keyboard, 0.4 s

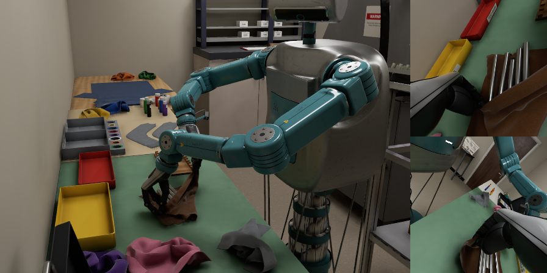R -30 502 1245, 2 100 -5, 28 -6 -96, 0, tips 9 50 119, 18 53 124, 5 56 125. L -126 567 1073, 27 96 -6, 94 -27 -20, 0, tips 10 -52 120, 20 -38 119, 3 -56 127. Base. Camera 589, 0 31 95, 100 0 0

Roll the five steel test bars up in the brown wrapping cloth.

L> d9 r17 s4 i1 j4
